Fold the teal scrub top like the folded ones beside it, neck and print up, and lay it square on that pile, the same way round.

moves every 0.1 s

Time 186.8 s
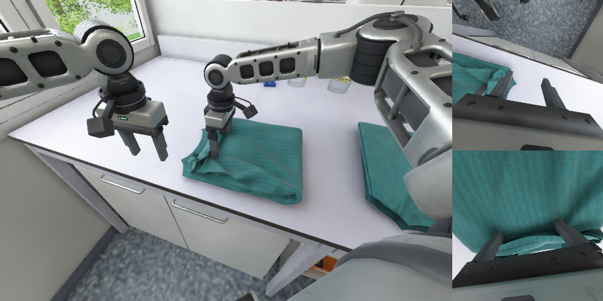C545 R496593352500600500467500406107e562521327 L456573321499600500403499525060e405518270 E476545

R489500504
R489500504
R489501503
R489501503
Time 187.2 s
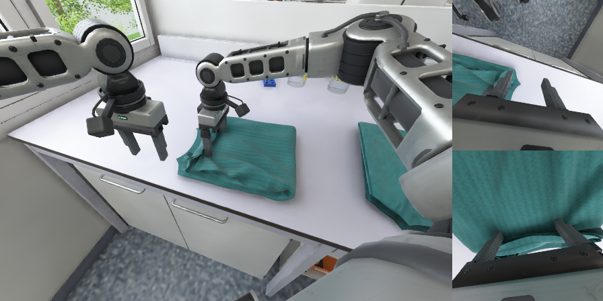C545 R491593354500600500467500406107e557521328 L456573321499600500403499525060e405518270 E476545

R488501503
R488501504
R489501503
R489501503
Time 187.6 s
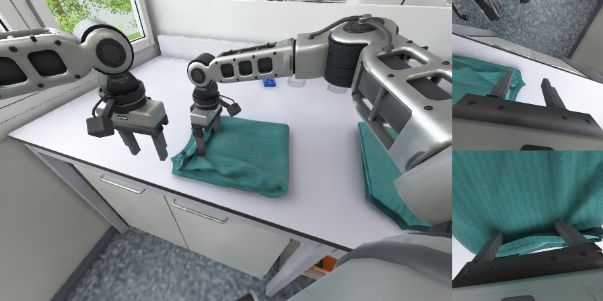C545 R487593355500600500467500406107e552522329 L456573321499600500403499525060e405518270 E476545

R489501504
R490501504
R492501503
R494500503
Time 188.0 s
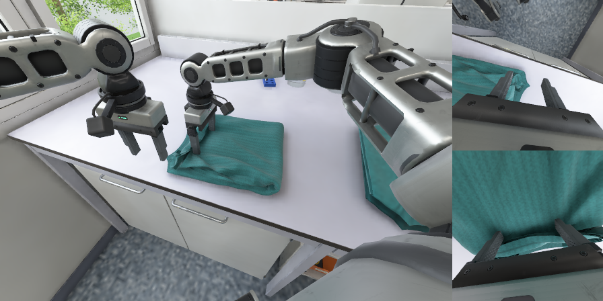C545 R483594357500600500467500406107e547523329 L456573321499600500403499525060e405518270 E476545

R496500504500502500500
R497498504500504500497
R497495504500505500500
R498490504500506500497
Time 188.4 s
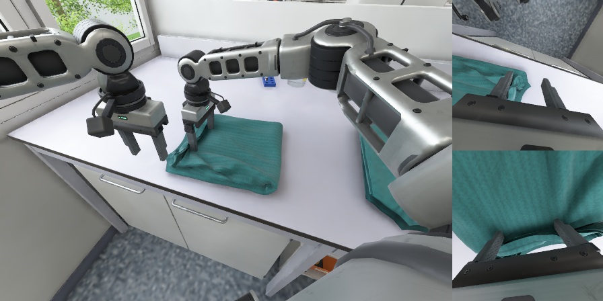C545 R481592358500600500461500408101e545523329 L456573321499600500403499525060e405518270 E476545

R498487504500507500500
R499484504500507500500
R499483504500506500500e497490499
R499481504500506500497e498488498
